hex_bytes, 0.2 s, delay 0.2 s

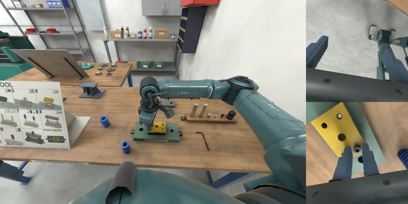R -12 397 282, 0 100 -1, -31 0 -95, 18. L -433 340 68, 0 100 0, 98 0 22, 97. Base. Head -13 41. Camera 474, 0 66 75, 100 0 0

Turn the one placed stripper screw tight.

8008008007FF8022A6D608008008008008008001E7800800800800800
